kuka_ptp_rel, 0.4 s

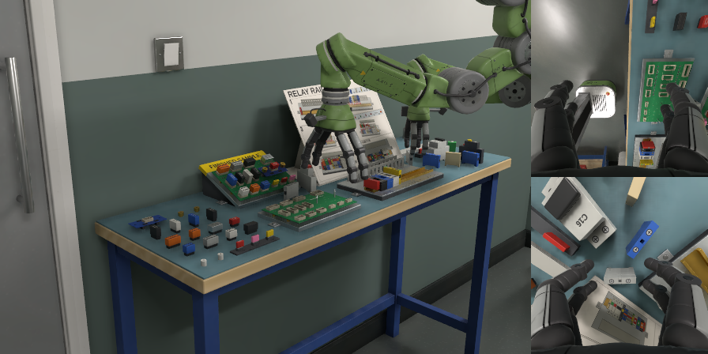R joints -8 -4 35 73 134 129 7, 490 -143 57, 1 0 -100, -70 71 0, 71, tips 18 -43 147, 18 43 147, -18 44 147, -18 -44 147. L joints 58 -24 72 65 120 148 -121, 279 518 163, 0 0 -100, 100 -4 0, 126, tips 18 74 147, 18 -74 147, -18 -74 147, -18 74 147. Torso joints 832. Base. Camera -569 1529 545, 70 -66 -29, -69 -73 -1

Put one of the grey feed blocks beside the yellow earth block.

R: PTP_REL {A1 0.02, A2 0.89, A3 -2.47, A4 -0.71, A5 2.31, A6 -3.73, A7 2.29}
R: GRIP(70.8)
